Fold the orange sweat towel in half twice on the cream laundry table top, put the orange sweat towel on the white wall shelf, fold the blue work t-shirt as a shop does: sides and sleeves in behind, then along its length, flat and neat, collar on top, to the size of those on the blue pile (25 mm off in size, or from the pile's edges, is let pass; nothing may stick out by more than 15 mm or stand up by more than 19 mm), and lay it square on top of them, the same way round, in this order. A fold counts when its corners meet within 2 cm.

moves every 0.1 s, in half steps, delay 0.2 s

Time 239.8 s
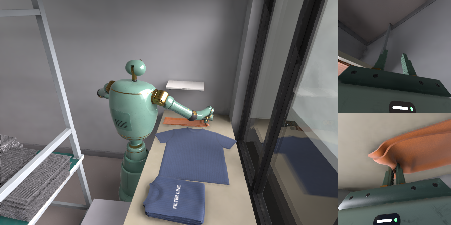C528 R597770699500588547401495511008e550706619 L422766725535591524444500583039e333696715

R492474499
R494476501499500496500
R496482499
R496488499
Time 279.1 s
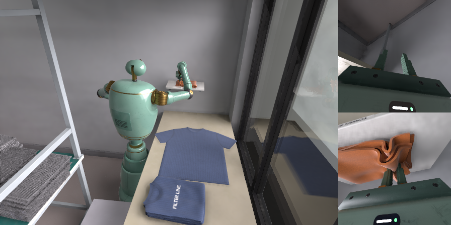C528 R532674737504589546401498511012e544674660 L422766725535591524444500583039e333696715

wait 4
R500504500
hold
hold
hold
R498504500
hold
hold
hold
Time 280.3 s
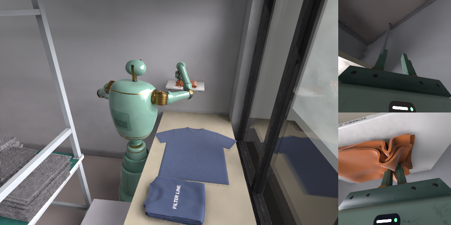C528 R532674737506588546401501511012e544674660 L422766725535591524444500583039e333696715

R498504500500500500510
R496504499500500500508
R494504499500500500504
R494500501
R494500501500500502505
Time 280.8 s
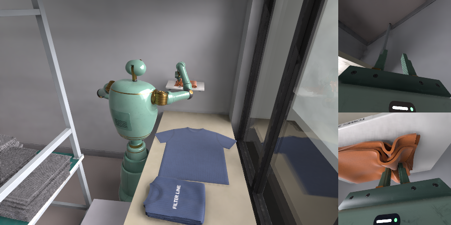C528 R531675737506588547401501511025e544674660 L422766725535591524444500583039e333696715

R494500499
R494502499500500500505
R494502501
R494502501500500500505
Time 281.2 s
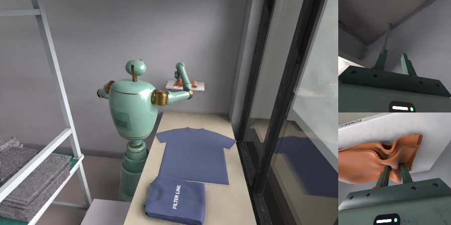C528 R530675737505588547401500511035e544674660 L422766725535591524444500583039e333696715

R494502499
R494502499500498500506
R492502501
R492502501500500500505
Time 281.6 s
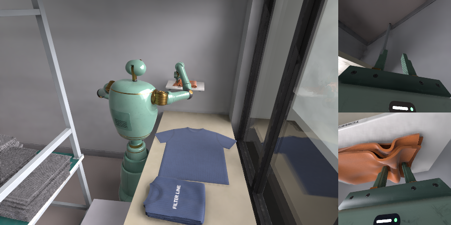C528 R529675738505588547401500511045e544674660 L422766725535591524444500583039e333696715

R494502501
R494502499500500500505
R494504499
R494504501500500500506
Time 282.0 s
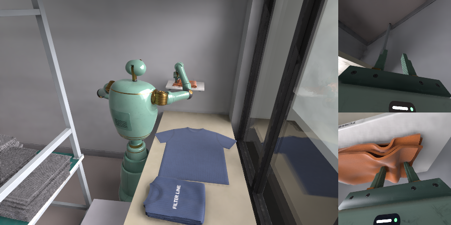C528 R528676738505588547401501511055e543674661 L422766725535591524444500583039e333696715

R492502501
R494502501498500502505
R494504501
R494504501500500500505
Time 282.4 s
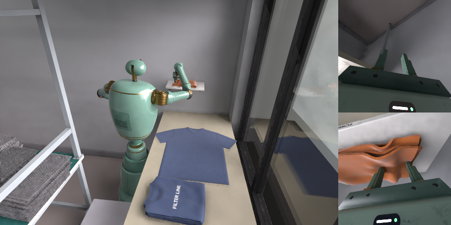C528 R526676738505588547401500510065e543674661 L422766725535591524444500583039e333696715

R492504501
R494504501500500500506
R494502501
R496502501
